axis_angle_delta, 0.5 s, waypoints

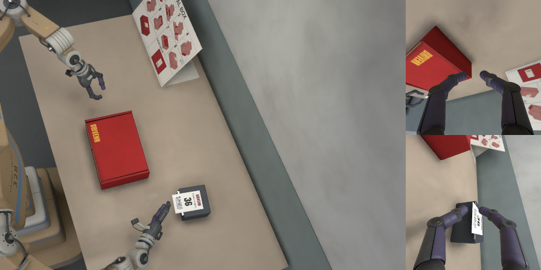R 581 -256 89, 69 69 -22, 34 -4 94, 20, tips 0 -19 146, 0 18 146. L 460 250 164, 40 -24 -88, 52 85 0, 24, tips 0 21 146, 0 -20 146. Base. Camera 284 -568 1760, 29 30 -91, 93 -33 19

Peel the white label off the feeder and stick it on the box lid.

right position: 4.0 -0.5 -1.3; rotation: 0.03 0.16 -0.99 0.5; gripper: 2.0; thumb: 0.0 0.0 -0.1; index: 0.0 0.0 0.0
left position: 0.0 0.0 0.0; rotation: -0.84 0.34 -0.42 0.1; gripper: 2.5; thumb: 0.0 0.0 0.0; index: 0.0 0.0 0.0
base: 0.0 0.0 0.0
